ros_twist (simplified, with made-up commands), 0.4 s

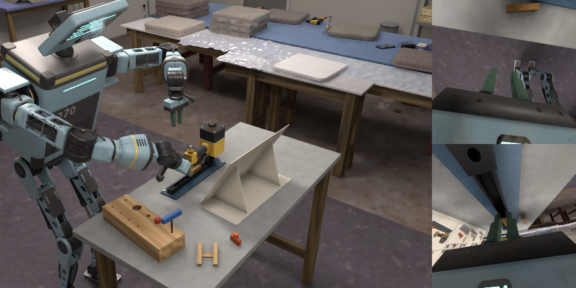R 549 146 49, 5 66 -75, -100 8 0, 12. L 361 339 146, 1 0 -100, -16 -99 0, 29. Base. Camera 1429 -1145 1042, -44 76 -48, 86 51 2

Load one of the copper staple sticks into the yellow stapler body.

right_twist: {linear: {x: 0.002, y: 0.007, z: 0.000}, angular: {x: 0.00, y: 0.00, z: 0.00}}
right_gripper: {position: 0.009}
left_twist: {linear: {x: 0.000, y: 0.000, z: 0.000}, angular: {x: 0.00, y: 0.00, z: 0.00}}
left_gripper: {position: 0.029}
cmd_vel: {linear: {x: 0.000, y: 0.000}, angular: {z: 0.000}}
